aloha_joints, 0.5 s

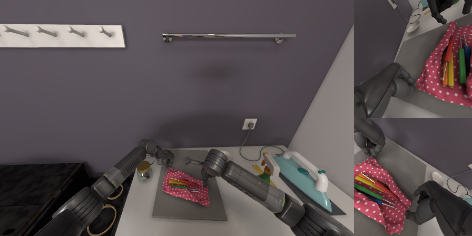R joints 54 30 -58 107 34 -98 67, 479 -115 288, -14 3 -99, 98 -17 -14, 22, tips 15 21 124, 15 73 126, 6 43 74, -10 41 66, -21 39 60. L joints 55 18 -47 65 62 -64 -26, 598 76 239, 0 0 -100, -59 81 0, 0, tips 10 -43 124, 17 -50 125, 6 -45 63, -10 -43 56, -22 -42 51. Torso joints 326. Base. Camera 94 3 820, 89 4 -45, 4 -100 0
[0.967, 0.315, -0.826, 1.135, 1.083, -1.122, -0.452, 0.00, 0.010, -0.043, 0.124, 0.017, -0.050, 0.125, 0.006, -0.045, 0.063, -0.010, -0.043, 0.056, -0.022, -0.042, 0.051, 0.946, 0.517, -1.017, 1.871, 0.588, -1.714, 1.178, 0.23, 0.015, 0.021, 0.124, 0.015, 0.073, 0.126, 0.006, 0.043, 0.074, -0.010, 0.041, 0.066, -0.021, 0.039, 0.060, 0.326, 0.000, 0.000, 0.000]

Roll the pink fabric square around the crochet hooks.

[0.967, 0.314, -0.827, 1.133, 1.082, -1.122, -0.452, 0.00, 0.016, -0.059, 0.119, 0.020, -0.035, 0.119, 0.006, -0.045, 0.063, -0.010, -0.043, 0.056, -0.021, -0.041, 0.051, 0.901, 0.518, -1.037, 1.847, 0.545, -1.668, 1.188, 0.23, 0.015, 0.021, 0.125, 0.015, 0.073, 0.126, 0.006, 0.043, 0.075, -0.010, 0.041, 0.066, -0.022, 0.039, 0.059, 0.326, 0.000, 0.000, 0.000]
